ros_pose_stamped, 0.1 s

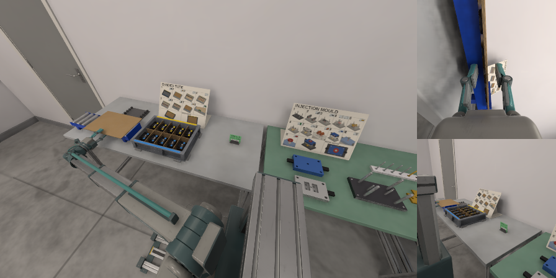R 953 -420 72, 1 -100 0, 0 0 100, 36. Base. Camera -19 93 799, 23 -67 -70, -95 -32 0
pose: {position: {x: 0.9531, y: -0.4196, z: 0.0717}, orientation: {x: 0.706, y: 0.003, z: 0.004, w: 0.708}}
gripper: {position: 0.0361}
base: {forward: 0.0000, left: 0.0000, turn_left: 0.000}

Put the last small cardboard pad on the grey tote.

pose: {position: {x: 0.9531, y: -0.4197, z: 0.0718}, orientation: {x: 0.706, y: 0.003, z: 0.004, w: 0.708}}
gripper: {position: 0.0000}
